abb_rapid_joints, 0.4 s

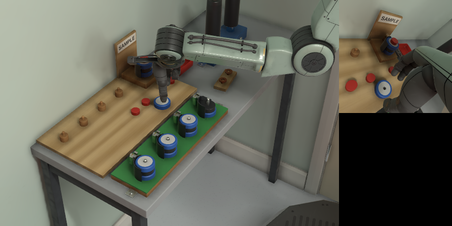R joints -13 13 85 -37 -94 82, 592 -4 82, -1 1 -100, 30 -95 -1, 56, tips 19 18 149, 31 94 150, 8 94 150, -13 48 79. Torso joints 720. Base. Camera 195 1219 1071, 23 -73 -64, -96 -29 0
MoveAbsJ [-13.0,12.8,84.8,-36.5,-93.6,81.9], vmax, fine, tool0;
g_MoveTo 56.2;
Set_thumb [19.1,18.4,148.6];
Set_index [31.2,93.8,149.8];
Set_middle [8.0,93.6,150.0];
Set_ring [-13.4,48.5,79.3];
Set_torso [719.6];
Set_base [0.0,0.0,0.0];

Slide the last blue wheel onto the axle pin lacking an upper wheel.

MoveAbsJ [-12.3,13.3,83.0,-36.7,-91.9,82.2], vmax, fine, tool0;
g_MoveTo 56.3;
Set_thumb [19.1,18.5,148.6];
Set_index [31.2,94.2,149.7];
Set_middle [8.0,93.5,150.0];
Set_ring [-13.3,48.4,79.0];
